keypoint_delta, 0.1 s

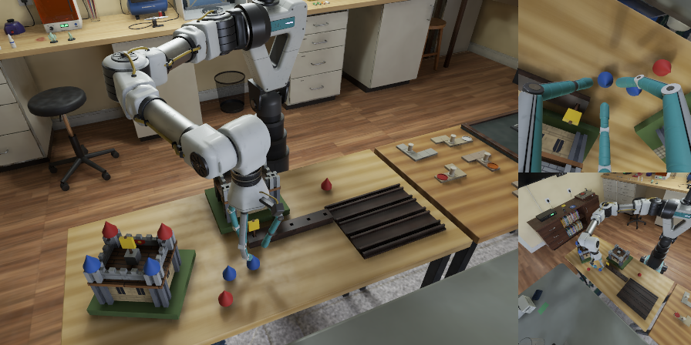R -39 643 554, 1 100 1, -96 1 -26, 41, tips 0 -27 199, 23 13 199, -24 14 199. Base. Camera 720, -2 61 79, 100 4 0

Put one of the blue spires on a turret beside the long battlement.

R499506500505499500497499498t500500500i500500500m500501500 B500500500
